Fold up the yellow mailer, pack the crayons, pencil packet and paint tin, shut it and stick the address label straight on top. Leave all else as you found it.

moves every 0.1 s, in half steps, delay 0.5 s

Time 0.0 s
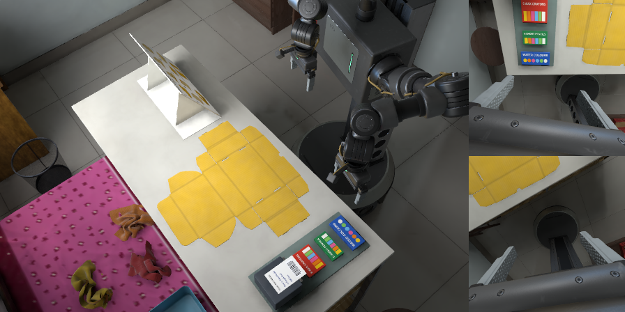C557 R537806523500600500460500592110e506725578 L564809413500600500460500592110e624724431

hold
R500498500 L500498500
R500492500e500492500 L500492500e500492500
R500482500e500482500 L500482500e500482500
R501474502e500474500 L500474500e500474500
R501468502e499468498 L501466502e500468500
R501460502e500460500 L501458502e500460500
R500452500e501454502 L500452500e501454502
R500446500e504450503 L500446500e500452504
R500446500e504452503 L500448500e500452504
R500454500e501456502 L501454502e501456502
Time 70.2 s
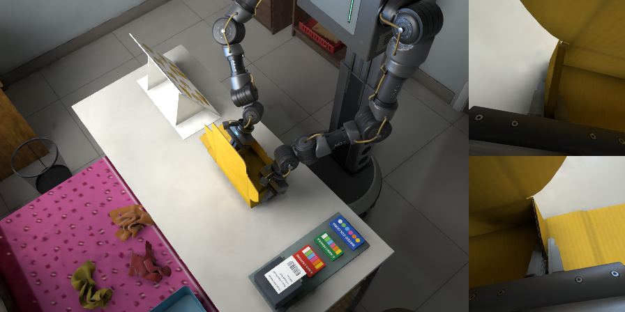C557 R464874489450580467445500584021e473777559 L497876438459587473445500584009e592806470

R515448513
R516420514e461474533 L499506498
R515416521500500500478e461476542 L500506496
R497442539501500493500e462480557 L509506482
R476482559504500485500e464482572 L521506465
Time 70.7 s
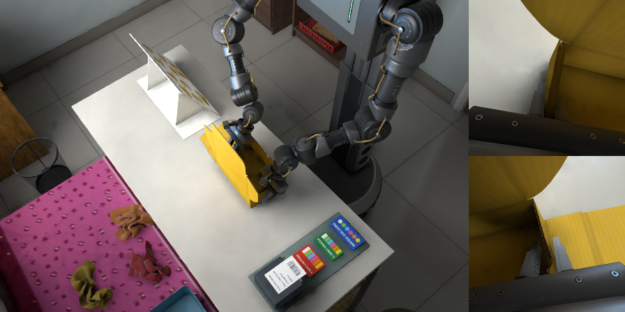C557 R465873490449579466445500583022e472776560 L498876438460588473445500583009e592806470

R466522566506498481500e473486563 L528506457
R469548563510496484500e485494546 L528506457
R472562561514498484500e496504529 L529506454
R476562555517502485500e505508515 L529506454
R484542535513502489500 L529506454
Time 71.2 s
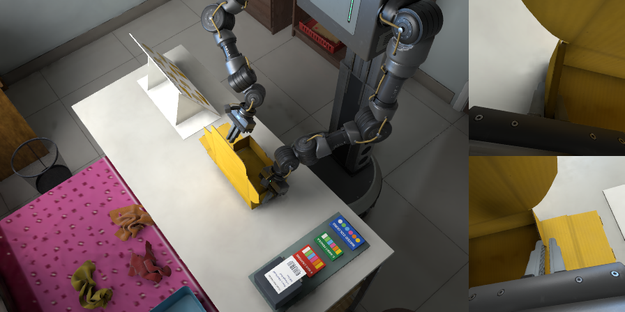C557 R467858497452581466445502583002e464772569 L499876436460588473444500583009e592806470

L527506460
R500502500 L518512473
L509516487
hold
L504518494
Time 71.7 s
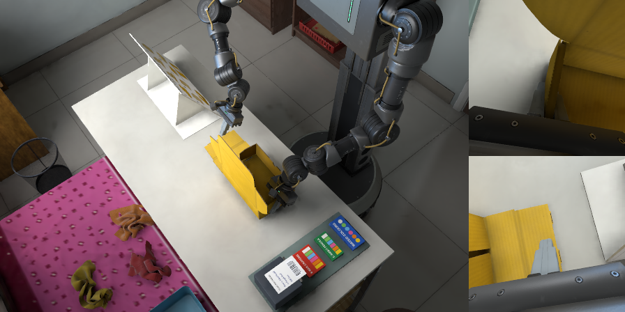C557 R459871513465590476445501583000e461771580 L506876425460587472444500583009e598806465

hold
hold
hold
hold
hold
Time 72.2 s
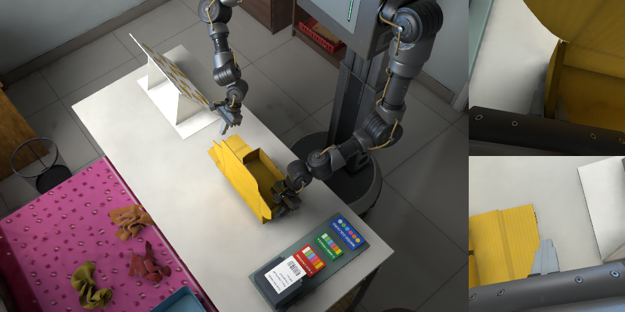C557 R459871513465591476444501583000e461771580 L508876422460588473444500583009e599805463

R499502494
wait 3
R499528503
R500550504500498500500
R504546500
R506524490500498500500
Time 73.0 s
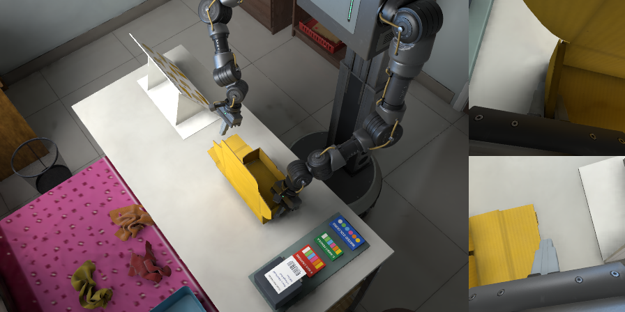C557 R459871512465591476444500583000e461771580 L508876422460588473444500583009e599805463

R510510484
R513506480
R513498478
R511484481e492492493
R507464483e484482499
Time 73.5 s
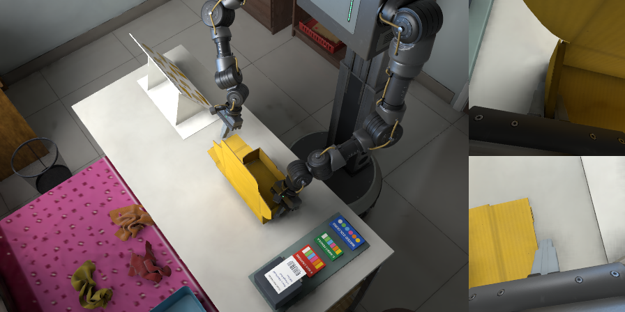C557 R459878513465590476444500583000e464775579 L508876422460588473444500583009e599805463

R512446479e482480500
R518442469e488484495
R526444458e496490482
R531454451e504496471
R529466447
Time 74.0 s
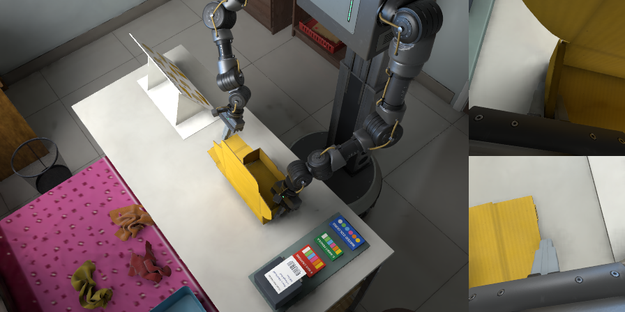C557 R461876511465590476444499583000e463774577 L508876422460588472444501583009e599806463

R527480442
R516488447
R492492497
R467496550e472482552
R460514567
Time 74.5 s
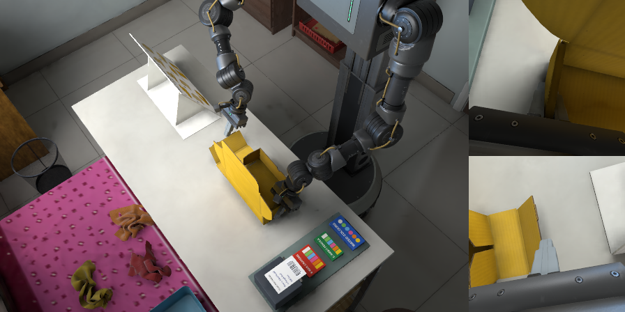C557 R465863505465590476444500583000e462771574 L508876422461588472444501583009e599806463

R467532550
R477544534
R479546526
R485566519e513516503
R493580508e523526484
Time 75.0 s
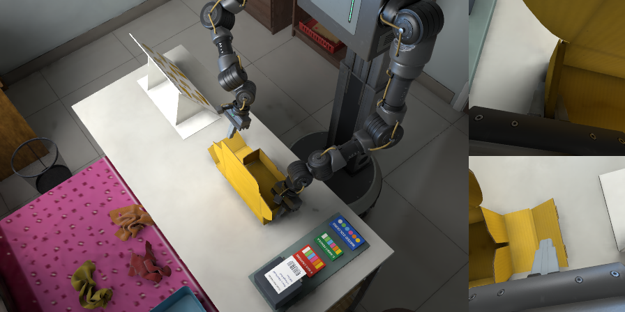C557 R465859504465590476443500582000e460770576 L509876421461588472443500582009e599805463

R504558491
R513518478
R521476465
R527458460
R530468453
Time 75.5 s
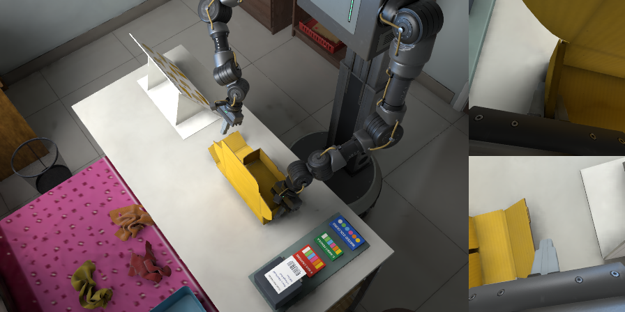C557 R460873512465591476443500582000e463773579 L508876422460588473444501583009e599805463

R526492453
R521522456e526512453
R518534455500500500512
R510504466
R501462475500500500528
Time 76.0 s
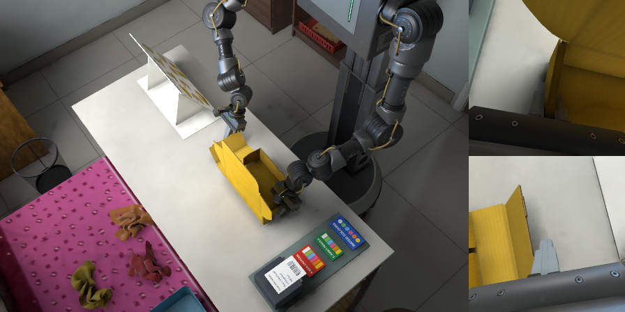C557 R464872506465590475443501582000e465775574 L508876422461588473444501583009e599805463

R492434470
R495432453500500500525e489476474
R501440430e501478448
R510454412
R525474407
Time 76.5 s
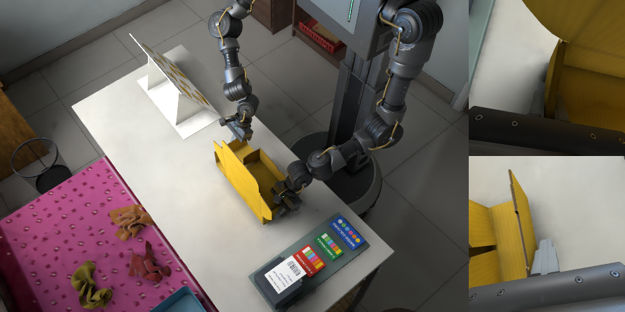C557 R469873497465590475443501582010e469776567 L509876422461588473444500583009e599805463

R537490412
R530496445
R519498470
hold
hold
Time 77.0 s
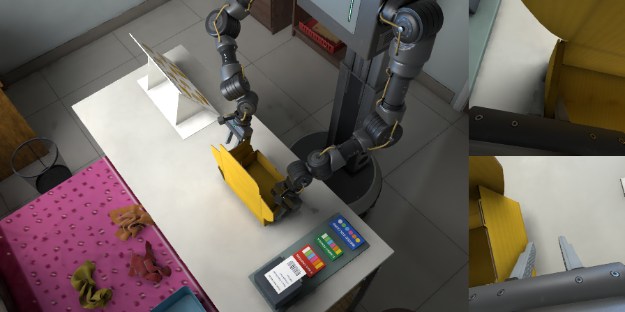C557 R470859484465591475443500582041e471772555 L509876421462588471441501581009e599806463

hold
R513500480496498496500
R513506473
R520524450496494496500e524494463
R523540435496492496500
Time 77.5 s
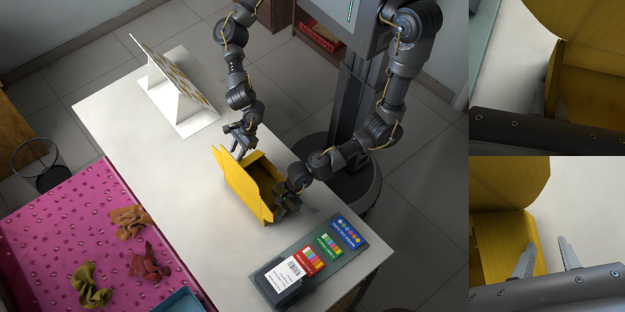C557 R473858477463590477444498583039e475773549 L509876420462588471442501581009e599805463

R526554440496494496503
R496506493502500499500 L496508493502500499500
R493506495
hold
R492510502502500499496
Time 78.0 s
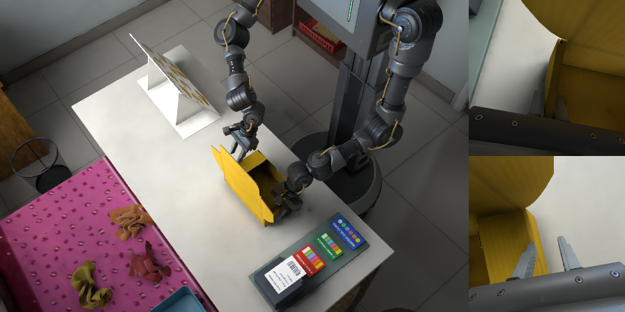C557 R473859474463590477443497582036e478771544 L510876419463588470440502580009e599805462

R499510503500500500500 L496508506
R496510506 L496508506
L495508507
hold
hold
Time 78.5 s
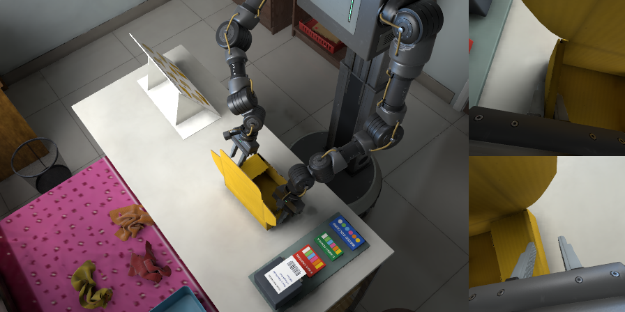C557 R473859470464590477442497581034e478771544 L511876417463588470438501579009e599805462

R496504504 L496510506499502503500
R495496503502500499505 L496514506499500507500
R494496492499494498500 L496518506
R492498479496490497507 L496520506
R496506475498492496500 L496522506
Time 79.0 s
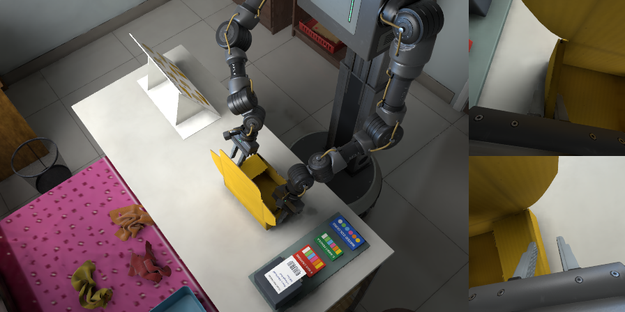C557 R473858471463590477442497581035e478771544 L511876417463588470439501579009e599805462

R504512476 L498522505
R505512484
hold
hold
hold
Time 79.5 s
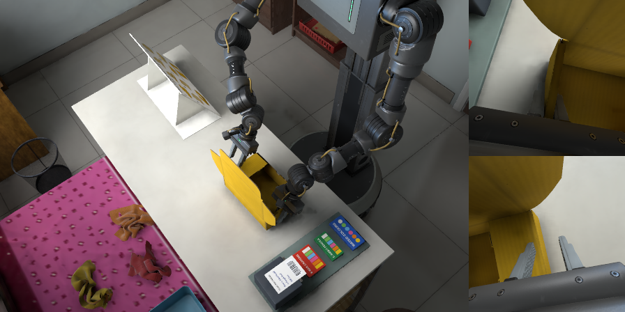C557 R473857469466590474438499579042e477770543 L510876417463588470438501579009e598805462

R502512495
R504518489
R505524488
R505526488
R505536488500500500500e525504483
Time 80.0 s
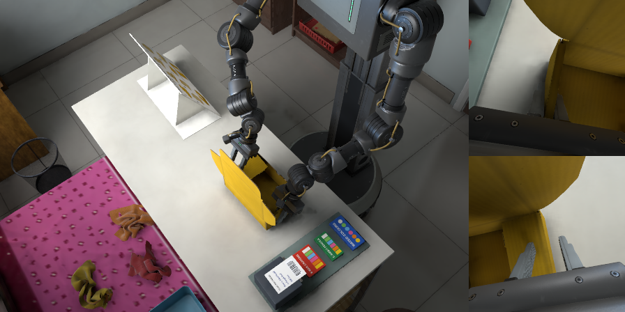C557 R474858466467591474438500578042e479770542 L510876417463588470438501579009e599805462

R505544488498500501497e532508479
R502550490496500502500
R495554494496500506500
R487550497496500509500 L496522506
R486540498494500510497
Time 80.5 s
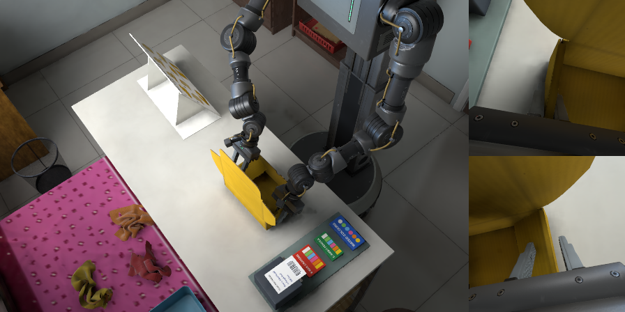C557 R476863464467591474438500578042e484772538 L510876417463588470438500579009e599805462

R483524506495500507500
R485512510497500504484
R486506512
R487504509
R487504506502500504490
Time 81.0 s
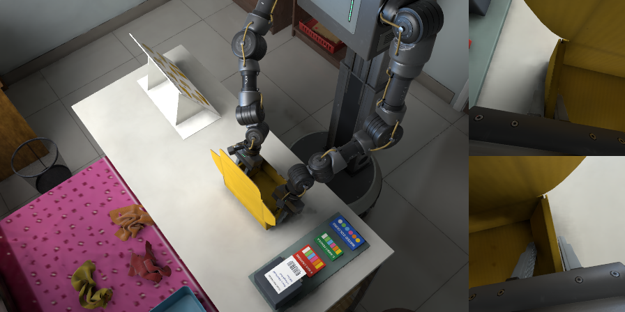C557 R475874463463588470438500578036e494776536 L510876417463588470438501579009e598805462

R488504504502500504490
R492506502502498504490
R491506500502498504491
R495506498502498504493 L499522503
R496502496501498502494
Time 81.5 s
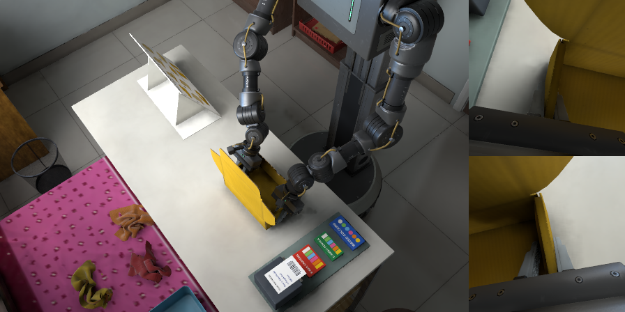C557 R474875464462587468438501579022e491777538 L510876417463588471439500579009e598805462

R497502495499500503495
hold
hold
R498516492
R498530492498498501507
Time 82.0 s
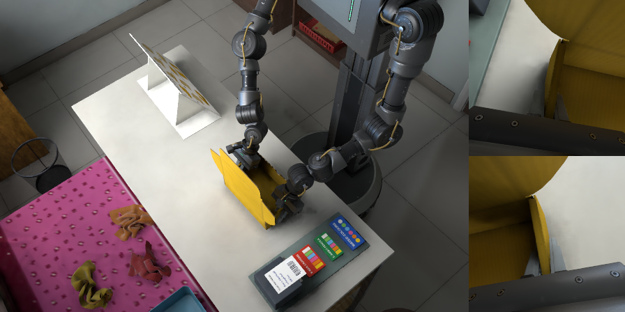C557 R473875465461587469438500579009e491777538 L510876417463588470439500579009e598805462

R498538492
R497544495
R497538495498500501507
hold
hold
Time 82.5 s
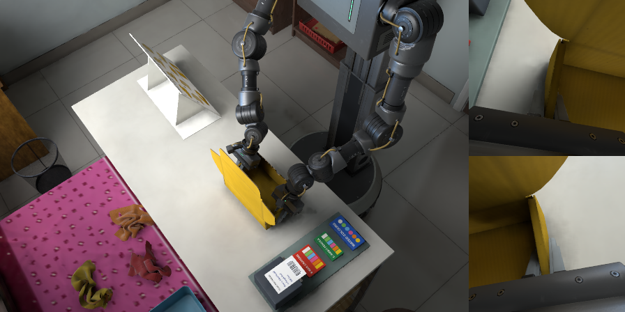C557 R473875465461587470438500579009e493777537 L510876417463588470438500579009e598805462

hold
hold
R497520495496500502524 L497516504496500506525
R496504497 L496512504
R496492497e479496513 L496504504
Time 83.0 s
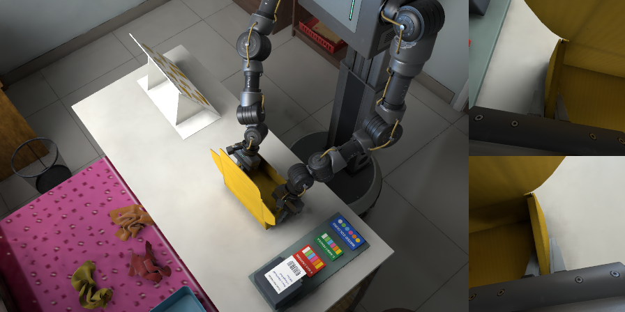C557 R473876465461587470438499578009e494777536 L510876417463588470438501579009e597805462

R495478498e477488507 L496498506
R496446502e455476518 L496492506
R497412504e436468528 L497484504
R498398501e438464524 L498462501
R496404506 L500444500
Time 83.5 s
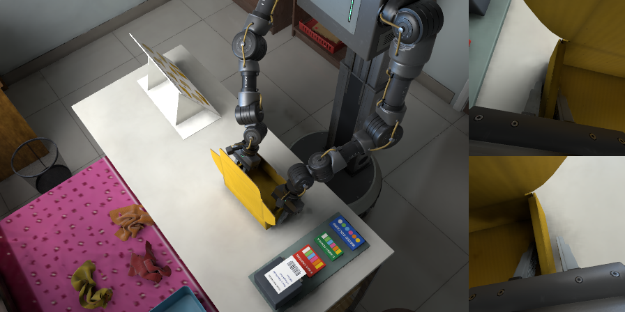C557 R473876464463588469438501578033e490777538 L510876418462588470438500579033e599805463

R489418537501506502500 L502434499
R479430573502510504500 L502434499
R474448600502510504500e453506584 L500434500
R474462609498508505500e456508591 L500438500502502499540
R479472614494508505500e461508600 L503446496504508498540
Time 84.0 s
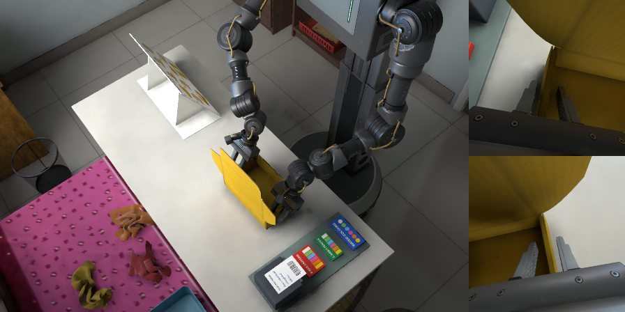C557 R473856465461587469438500578033e477770544 L509869418461587469438500579034e602806464

R484476615492506506500e467506608 L511454490505514497540
R486476614491508509500e471500611 L515460486506518495540
R486478614490508512500e474490609 L518464487506518490540
R487482616493510513500e481494610 L518468487506516486539
R486484610496512513500e487490598 L516474487505514484500
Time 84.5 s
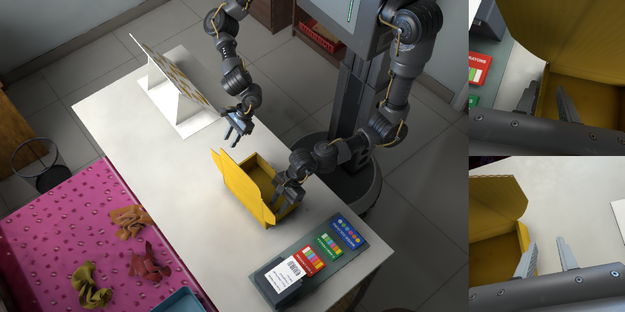C557 R467843489456585471444499583033e465771565 L510852418460587471440499580042e602806466

R491490572497510508500e492490560 L510484493503508487500
R496496527e496492522
Re499500503 L504502496501500497500
R501500497501500502500
hold
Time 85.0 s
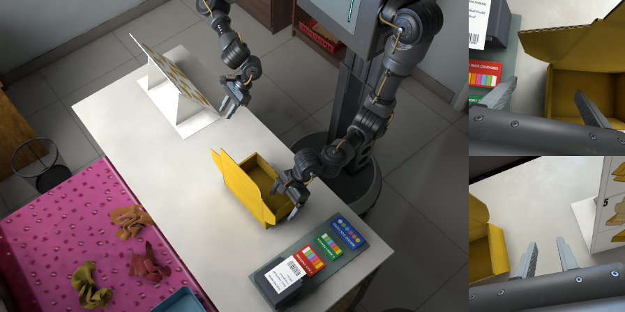C557 R464838515447578468450501586033e459770588 L514844415464591481451499587107e592806473

hold
hold
hold
R503500501 L501498502
R502500504 L504496503
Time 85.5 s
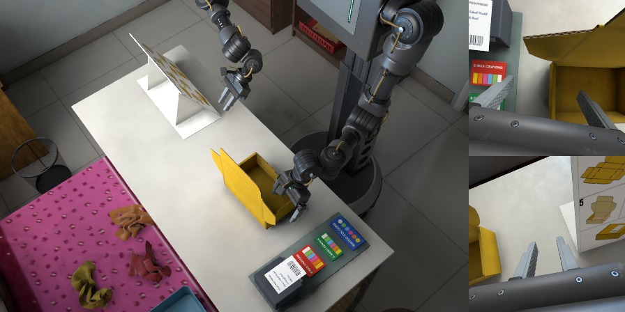C557 R463837521443576469453500588033e458769595 L515843414467593483454500589110e586805474

hold
hold
L499500503
hold
hold
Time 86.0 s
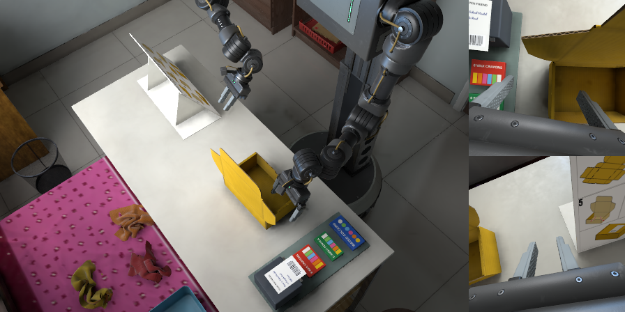C557 R463837522443576469453500588033e458769596 L515842414467593483454500589110e586805475

B499500506
B498500521
L503500501 B497500539
R503498496 L505502497 B496500551
B496500550
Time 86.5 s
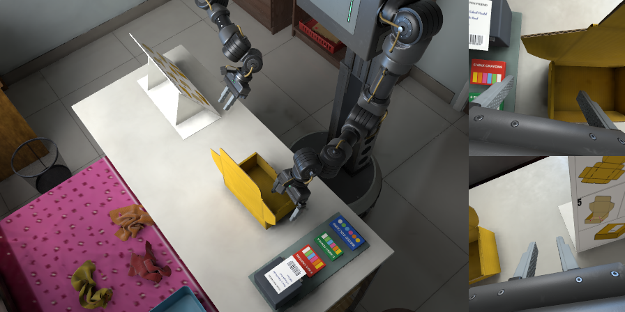C557 R463837522443576469453500588033e458768596 L515842415467593483454500589110e586805475

B496500540
B498500521
L496498504
R496502504 L493498504
hold
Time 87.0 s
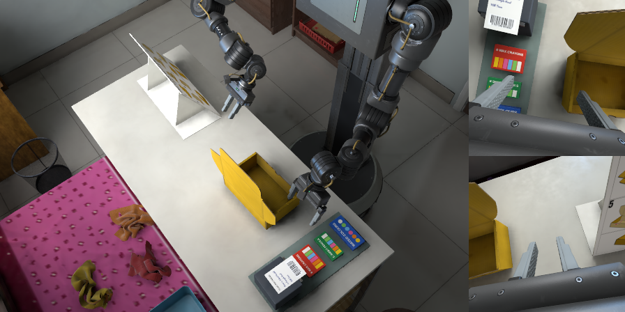C557 R469837506448576462441500581033e454769579 L536842407470593478442500581110e597805477

hold
hold
hold
hold
hold
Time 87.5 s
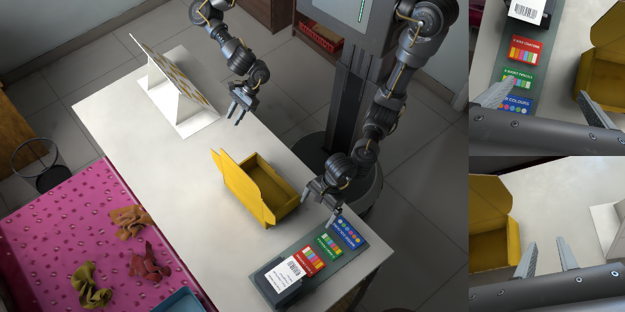C557 R471837503449576460438500579033e453768574 L541842406471593477439500579110e600805477

hold
hold
L496520469500502500500
L487538439500504500500
L483548421501504502500
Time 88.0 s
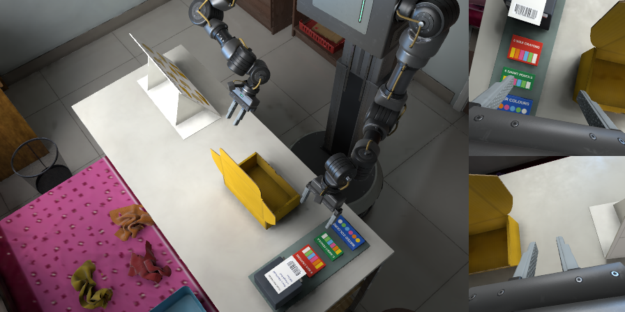C557 R471837503449576460438500579033e453768574 L541842406471593477439500579110e600805477

L484550423
L486550427500502500500
L487554430
L487562439498504501500
L490564449
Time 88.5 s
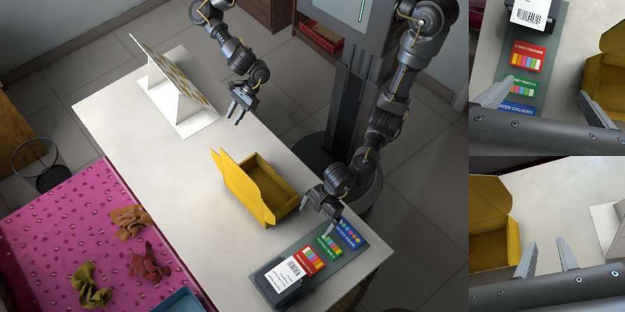C557 R471837503449576460438500579033e453768574 L539848396470593478441500580110e602803467

L496544469
hold
L500502500
hold
hold
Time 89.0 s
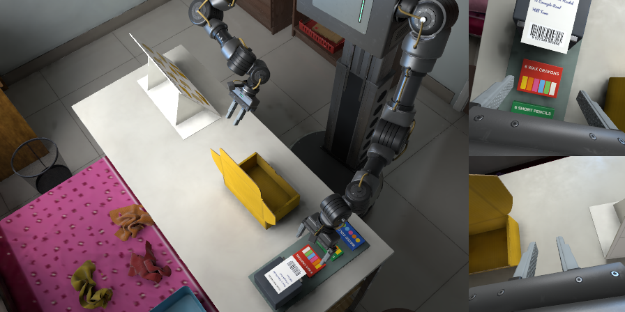C557 R471837502449576460438500579033e453768574 L536863380469593479442500582110e600795448

L500518500
L501536502
L501538502
L500532500
L500526500
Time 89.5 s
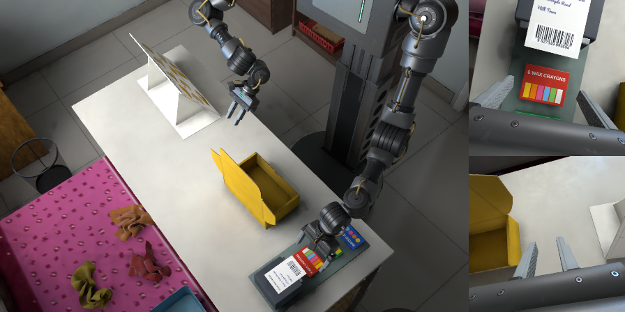C557 R471837503449576460438500579033e453768574 L536865378469593478442500582110e600794447

L501520502
L500510500
hold
hold
L501500502500500500482
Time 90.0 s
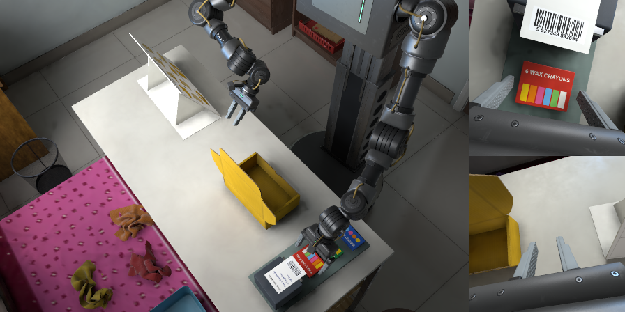C557 R471837502449576460438500579033e453768574 L536874378469593479443500582110e598793444

hold
L500502500
hold
hold
hold
L500490500
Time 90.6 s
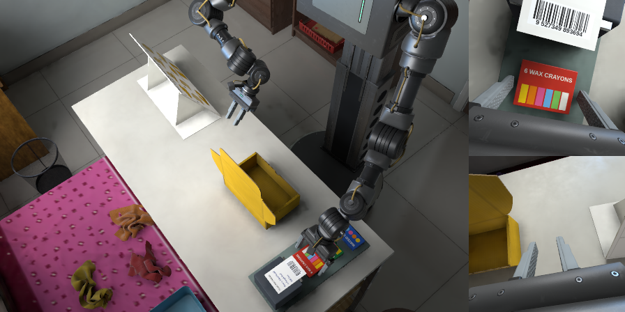C557 R471837502449576460438500579033e453768574 L536875378469593479443500582105e597793444

L500476500
L500454500
L498440505
L484432535504500500500
L468434570509498500500
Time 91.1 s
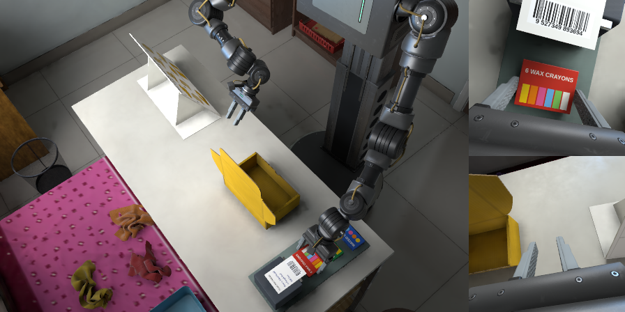C557 R471837502449576460438500579033e453768574 L536875378469593478442500582095e597792444

L456442591510498497500
L451452598506498495500
L447464600502498495500
L445476604500498496500
L443486600501496497500
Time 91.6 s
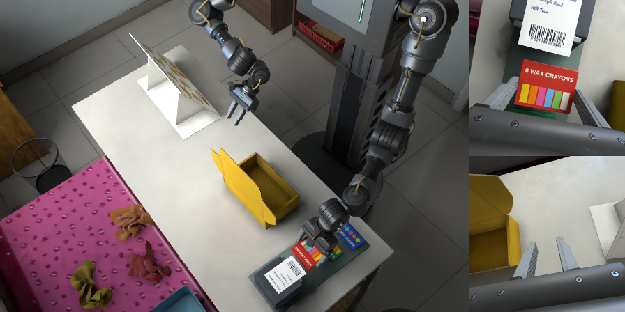C557 R471837502449576460438500579033e453768574 L533860385469593481442497581095e599797452

L442494598499496498500
L438502600
L439512598497498499500
L438522596497498499500
L440534590496498502500
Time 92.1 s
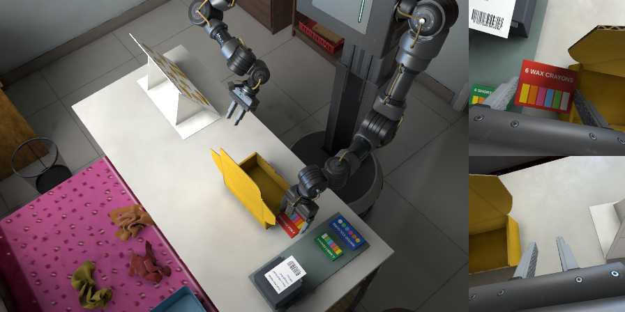C557 R471837502449576460438500579033e453768574 L519852410473595482440498580095e595801465

L441550583495500507500
L448560571496500509500
L468542543496500506500
hold
hold
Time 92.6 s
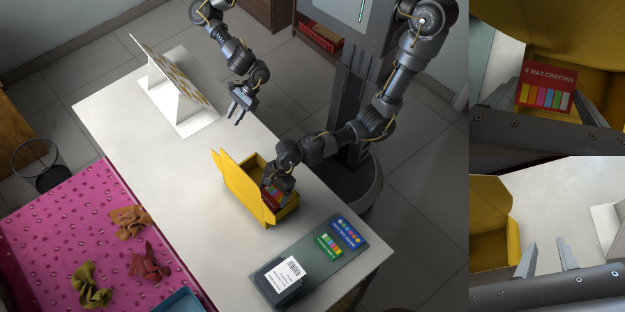C557 R471837502449576460438500579033e453768574 L503856435474594479438500578095e592801467

hold
hold
hold
L498528501
L499552503
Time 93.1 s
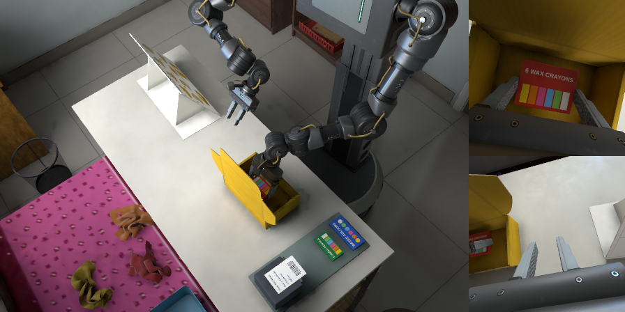C557 R471837502449576460438500579033e453768574 L496864444471593476438500578095e587800469

L499556503
L498542501
L500528500
L503518501500500500513
hold
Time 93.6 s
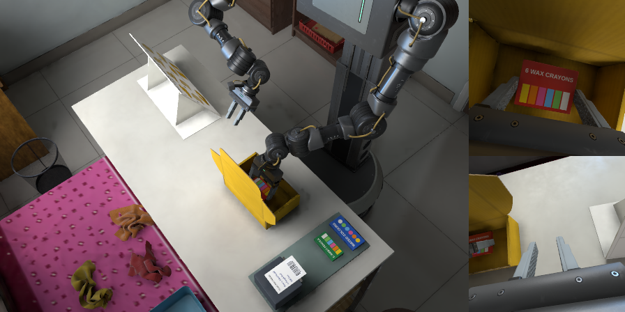C557 R471837502449576460438500579033e453768574 L496870444471593477438500578095e586799469

hold
hold
hold
L500500500
hold
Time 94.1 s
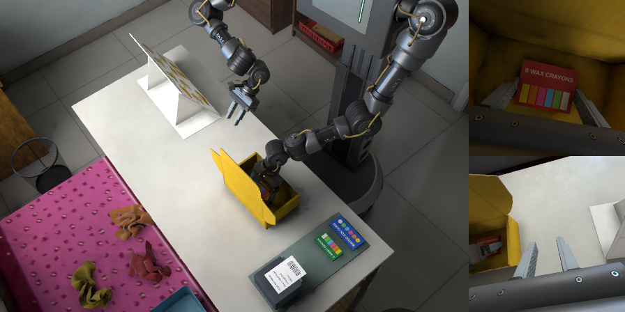C557 R471837502449576460438500579033e453768574 L496877444471593477438500578097e583798470

L500500500
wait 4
L502500499
hold
hold
hold
L500486500
L500468500
L502442499
L504428498500498500467
L507434492500486500500
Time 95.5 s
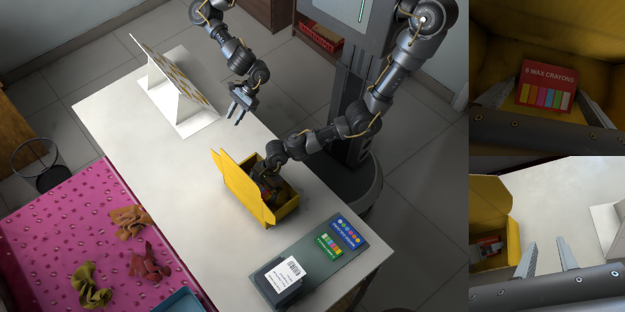C557 R471837502449576460438500579033e453768574 L496877444471593477438500578108e583798470

L514452484500470500500
L524462477500462500500
L531462469500462500500
L539462462500462500500
L547462456500462500500
